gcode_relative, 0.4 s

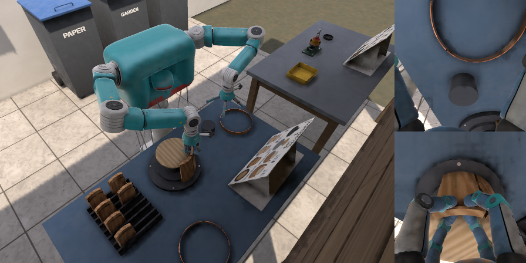R 468 -132 154, 4 1 -100, 3 -100 -1, 16, tips 0 -15 121, 16 0 121, 0 15 121, -15 0 120. L 354 217 125, 1 0 -100, 82 57 1, 126, tips 0 105 99, 104 0 100, 0 -104 100, -104 0 100. Base. Camera 972 -570 1067, -48 44 -76, 67 74 1

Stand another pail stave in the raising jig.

T1 G91 G1 X0.0 Y0.0 Z0.0 A0.0 B0.0 C0.0 S38.2
T1 M100 (thumb) 0.0 -15.8 1.4
T1 M100 (index) 15.5 0.0 1.4
T1 M100 (middle) 0.0 16.3 1.3
T1 M100 (ring) -16.1 0.0 2.3
